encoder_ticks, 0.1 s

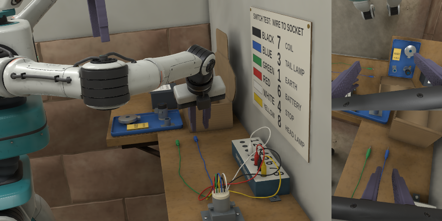R joints 88 53 -93 88 -69 61 -53, 550 -193 85, 16 50 -85, 98 -17 9, 26. L joints 127 16 -83 91 -52 105 -97, 342 26 351, 0 0 -100, 0 100 0, 128. Torso joints 361. Camera 135 -1183 507, 29 90 -33, 94 -34 -10
3052,2653,990,3048,1259,2743,1443,26,3497,2232,1108,3087,1451,3241,940,128,361

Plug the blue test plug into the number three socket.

2984,2675,1019,3045,1326,2675,1411,26,3497,2232,1108,3087,1451,3241,940,128,361
